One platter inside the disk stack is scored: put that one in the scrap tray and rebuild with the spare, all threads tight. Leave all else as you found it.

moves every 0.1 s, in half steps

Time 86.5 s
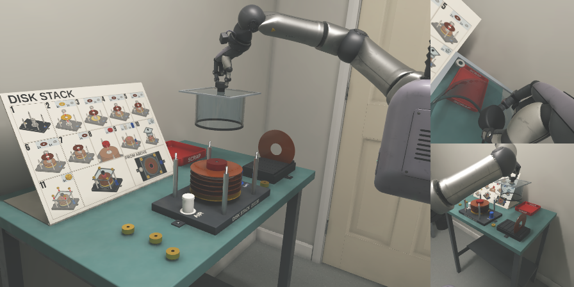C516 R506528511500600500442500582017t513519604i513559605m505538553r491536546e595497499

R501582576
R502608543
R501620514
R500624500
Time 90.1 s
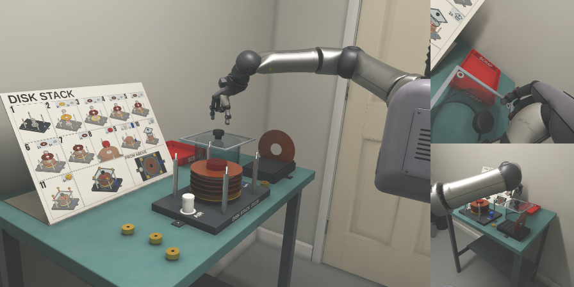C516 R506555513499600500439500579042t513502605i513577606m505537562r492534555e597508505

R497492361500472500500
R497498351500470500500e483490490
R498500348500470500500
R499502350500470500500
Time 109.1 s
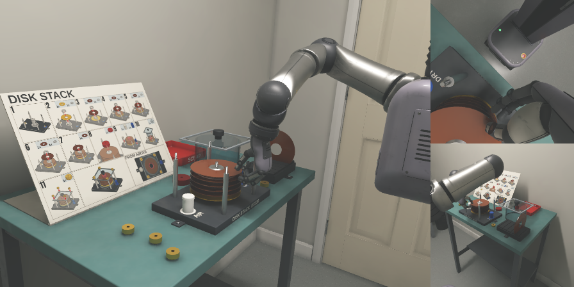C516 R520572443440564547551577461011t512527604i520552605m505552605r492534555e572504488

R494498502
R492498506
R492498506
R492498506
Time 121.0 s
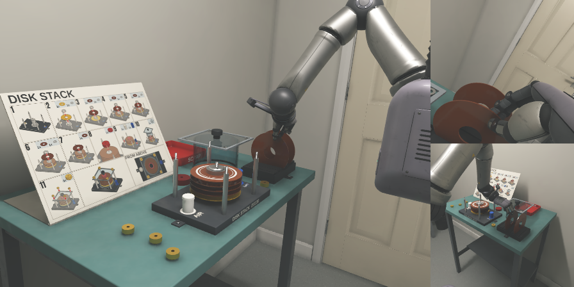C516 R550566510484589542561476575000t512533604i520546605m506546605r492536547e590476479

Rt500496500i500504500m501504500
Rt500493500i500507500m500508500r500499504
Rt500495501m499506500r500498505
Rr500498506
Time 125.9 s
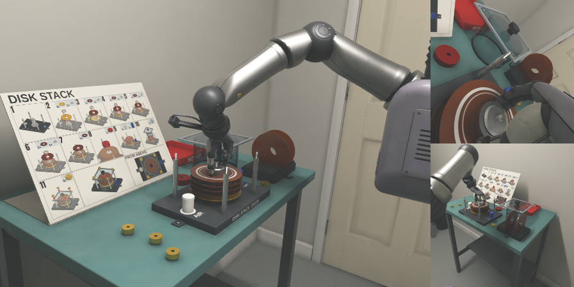C516 R505574455500600500537500593049t513507605i520569605m505569605r492534555e559496458

Rt500504500m500501500
hold
Rt500499500i500499500m500499500
Rt500503500i500497500m500497500
Rt500508499i499494500m500494499r500500498
R500496500t500511499m500494499
R502482499r500500497e505488494
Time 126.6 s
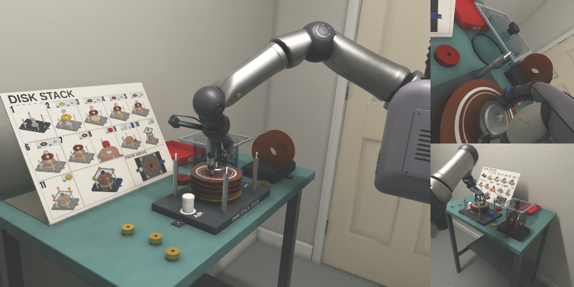C516 R505574455500600500537500593046t513509605i520568605m505569605r492534554e559496458

R502464499t501512499i500493499m500493499
R502440499r500500498
R499424496500496500500r500500498
R495422476500480500500r500500498
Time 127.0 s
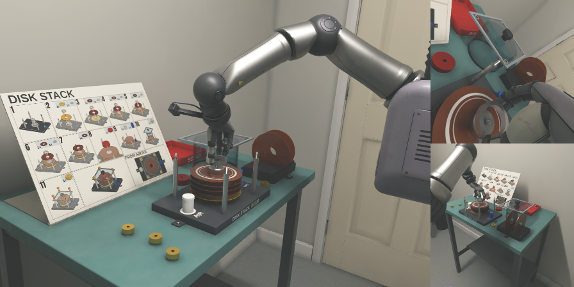C516 R505565455500600500537500593046t513509605i521567605m505568605r492534551e561492458

R490434453500458500500
R484458430500440500500r500500498
R480480418500428500500
R478494412500422500500
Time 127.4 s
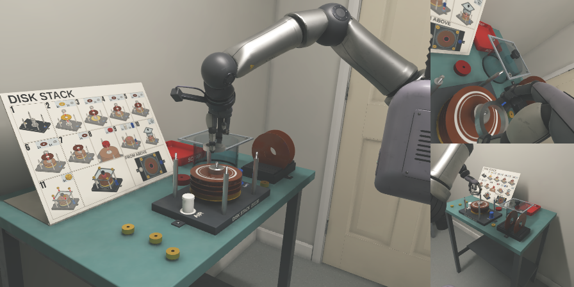C516 R503557444500600500506500600046t513509605i521567605m505568605r492534549e564486454

R478500412500420500500r500501498
R478500412500420500500
R478500412500420500500e503492483
R478498412500422500500
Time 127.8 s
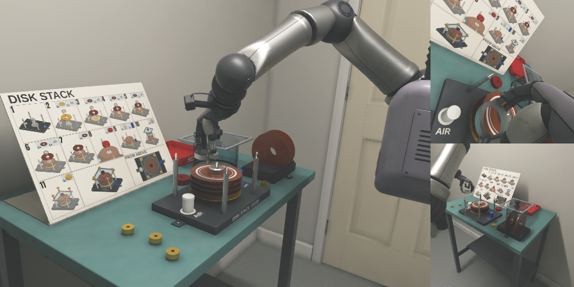C516 R499557429500600500458500591046t513509605i521567605m505568605r492535547e565485451

R478500412500422500500r500501500
R478508412498422501500
R479524414498422501500
R482564429498436501500
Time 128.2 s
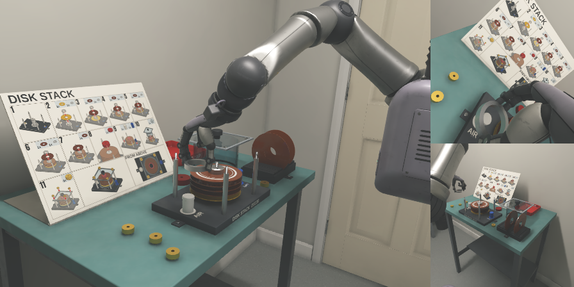C516 R495558413500600500420500560046t513509605i521567605m505568605r492535547e563486450

R487604448500452500500e461556494
R494636472500474500500e450588509
R496642488e447616526
R500626497e456620532
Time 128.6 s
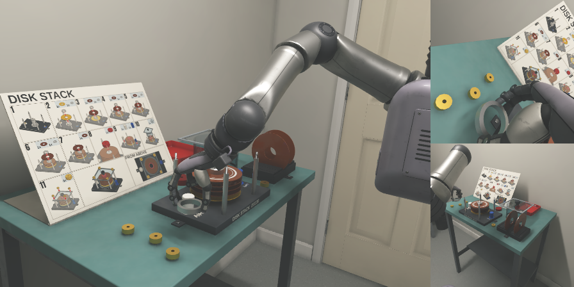C516 R493579406501600501409500542046t513509605i521567605m505568605r492536547e555500451

R501600502e470606527
R503568500e484574519
R502542499e492550513
R502520499
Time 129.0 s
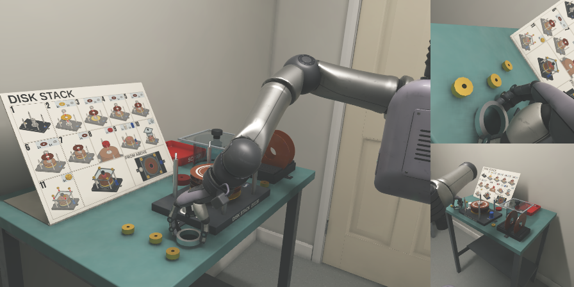C516 R493594406500600500409500542046t513509605i521567605m505568605r492536547e551515454

hold
hold
hold
Rt500509499i499496500m500495499
Rt500503500i500499500m500498500
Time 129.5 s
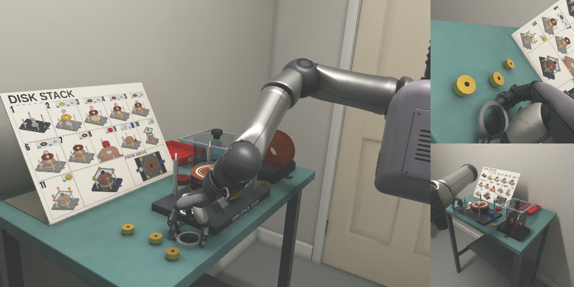C516 R493595406500600500409500542046t513509605i521567605m505568605r492536547e551517454

Rt500499500i500501500m500501500
Rt500498500i500502500m500502500
Rt500497500i500503500m500504500
Rt500496500i500504500m500504500
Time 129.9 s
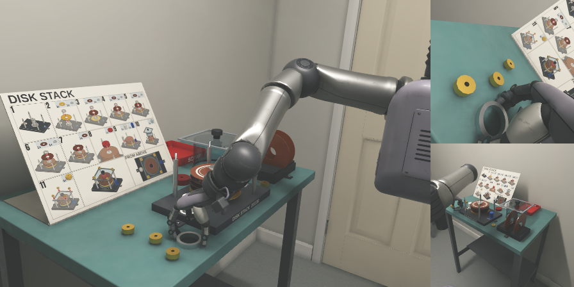C516 R493595406500600500409500542050t513507605i521570605m505570605r492536547e551517454

Rt500493500i500508500m500508500r500499504
Rt500495500
Rr500499505
Ri499502500r500499505
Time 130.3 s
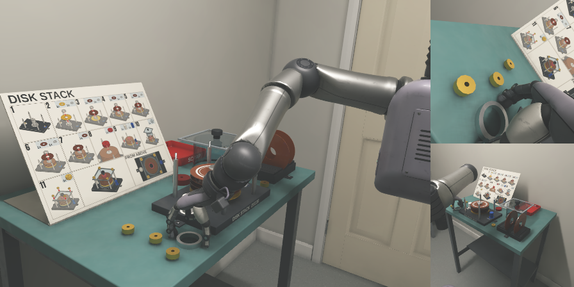C516 R493595406500600500409500542063t513501605i521577605m505577606r492534551e551517454

R500498500
R500486500
R500470500
R502460499
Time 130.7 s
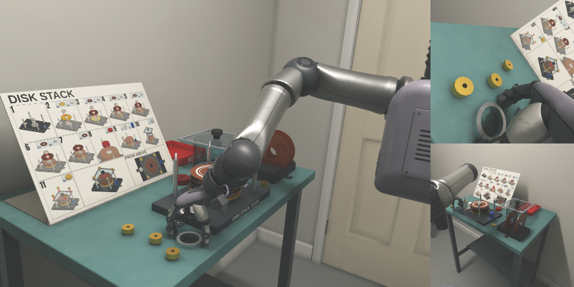C516 R493593407500600500409500542064t513501605i520578605m505578605r492534555e551516455

R502458499
R502472499
hold
hold
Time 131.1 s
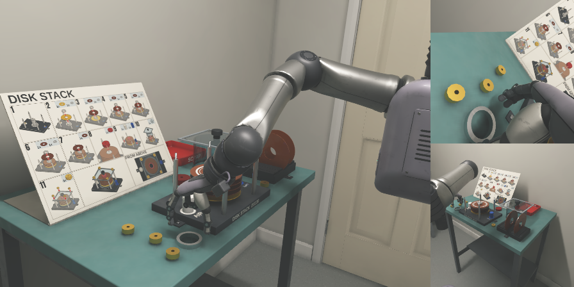C516 R493587406500600500409500542064t513501605i520578605m505578605r492534555e552512456

hold
R500482500t500503500i500496500m500496500
R500462500t500511500i500488500m500488500
R502426499t500511500i500488500
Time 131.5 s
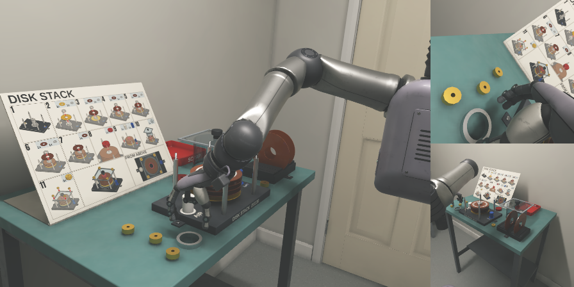C516 R493584407500600500409500542052t513506605i520571605m505571606r492534555e553511456

R503396500498502501500t500511500i500488500m500488500
R505372504498512504500t500510500i500488500m500488500
R512368509499526508500t500510500i500488500m500487500
R518400514499544513500t500510500i500489500m500492500
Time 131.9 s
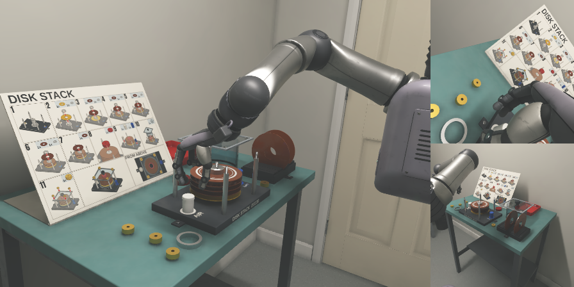C516 R494565407498600499412498548029t513517605i520558606m505558606r492534555e556501458

R524440519497560517500t500510500i500494500m500494500
R527474523497570520500t500503499m500497499
R528490524497574522500t500506498i500496499m500494498r500500499
R528496524497574522500t500501500i500499500m500499500r500500501
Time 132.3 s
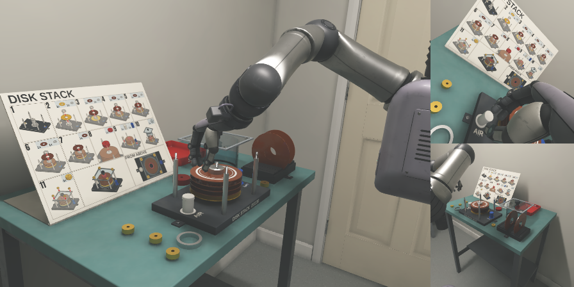C516 R498557412484599501443490582013t513525604i520551605m505551604r492534555e558495454

R528498524497576522500t500505499i500497499m500498499r499500500
R528498524495576521500t500500501i500501500m500502501r500500501e491510477
R528498524497576520500t500501500i500499500m500499500
R527498523497574520500i500502501m500501501
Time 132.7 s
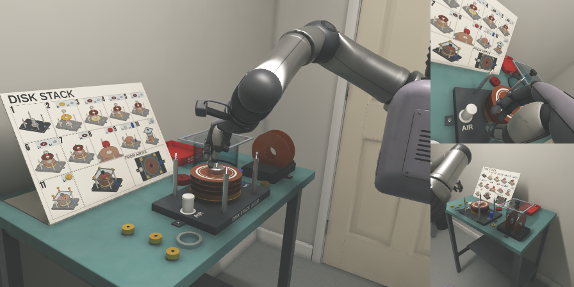C516 R503557417474596508487488598011t513527604i520550605m505551605r492534555e557496450

R527498523498574521500i500501500e499496471
R527498523497574522500i500501500e501492474
R527496523495574524500e501494482
R528496524491574524500e502494493
